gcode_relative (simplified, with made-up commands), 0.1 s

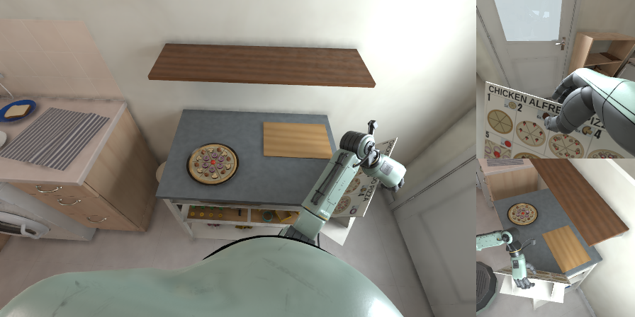R 692 -250 257, 49 -11 -87, -21 -98 0, 47, tips 20 23 149, 27 89 150, 5 89 150, -16 90 145. Base. Head 26 54. Camera 96 33 902, 53 26 -81, 44 -90 0

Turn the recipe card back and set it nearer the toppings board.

G91 G1 X0.3 Y0.2 Z-1.6 A0.0 B0.0 C0.0 S40.0
M100 (thumb) 0.1 2.1 0.0
M100 (index) 0.0 -3.0 0.0
M100 (middle) 0.0 -2.8 0.0
M100 (ring) 0.0 -2.0 0.0
